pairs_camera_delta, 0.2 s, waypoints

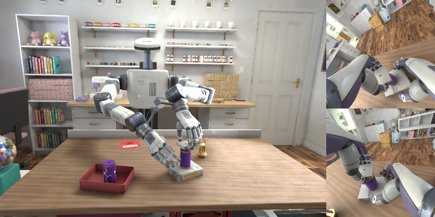R 47 193 824, 73 64 25, 16 20 -97, 74, tips 15 2 125, 21 91 126, 4 91 125, -13 92 122, -28 93 108. L 91 147 810, -1 98 19, -48 -17 86, 51, tips 14 -13 124, 21 -78 125, 4 -79 125, -12 -79 122, -28 -74 109. Base. Camera 439, 2 -98 -21

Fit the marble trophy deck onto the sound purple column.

R: position x=+0 y=+1 z=-1 rotation rx=+0.1 ry=+0.0 rz=+0.0 grip=-1 thumb thumb_x=+0 thumb_y=+0 thumb_z=+0 index index_x=+0 index_y=+0 index_z=+0 middle middle_x=+0 middle_y=+0 middle_z=+0 ring ring_x=+0 ring_y=+0 ring_z=+0 little little_x=+0 little_y=-1 little_z=+0 | L: position x=+0 y=+12 z=+2 grip=-19 thumb thumb_x=+2 thumb_y=-21 thumb_z=-2 index index_x=+0 index_y=+11 index_z=-1 middle middle_x=+0 middle_y=+7 middle_z=-1 ring ring_x=+0 ring_y=+3 ring_z=+0 little little_x=+0 little_y=+0 little_z=+0 | base forward=+0 left=+0 turn_left=+0.0
